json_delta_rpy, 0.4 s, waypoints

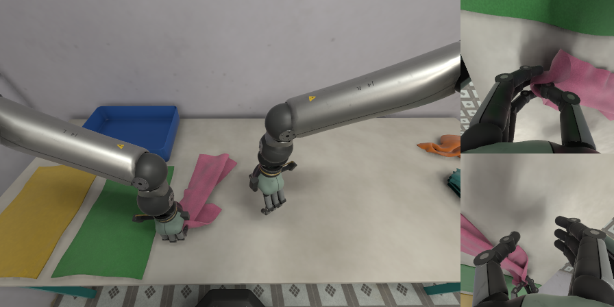R 435 -104 118, -1 1 -100, -86 -51 0, 58, tips 0 -39 145, 23 38 147, 0 37 147, -23 38 147. L 359 167 53, 8 1 -100, 100 0 8, 0, tips 0 3 142, 23 1 142, 0 -15 148, -23 -1 143. Base. Head 0 48. Camera 134 0 665, 67 0 -75, 0 -100 0

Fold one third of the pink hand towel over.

{"right": {"position": {"x": 1.0, "y": -1.3, "z": 3.8}, "rotation": {"roll": 2.0, "pitch": 0.5, "yaw": -1.0}, "grip": 0.49, "thumb": {"thumb_x": 0.0, "thumb_y": -2.3, "thumb_z": 0.0}, "index": {"index_x": 0.0, "index_y": 1.7, "index_z": 0.0}, "middle": {"middle_x": 0.0, "middle_y": 1.4, "middle_z": 0.0}, "ring": {"ring_x": 0.0, "ring_y": 1.8, "ring_z": 0.0}}, "left": {"position": {"x": 2.9, "y": -0.4, "z": 9.1}, "rotation": {"roll": -0.3, "pitch": -0.4, "yaw": 0.1}, "thumb": {"thumb_x": 0.0, "thumb_y": -17.2, "thumb_z": -10.0}, "index": {"index_x": 0.0, "index_y": 3.8, "index_z": -1.9}, "middle": {"middle_x": 0.0, "middle_y": 20.1, "middle_z": -8.0}, "ring": {"ring_x": 0.0, "ring_y": 4.9, "ring_z": -2.3}}, "base": {"forward": -0.2, "left": -0.2, "turn_left": 0.0}, "head": {"pan": 0.0, "tilt": 0.3}}
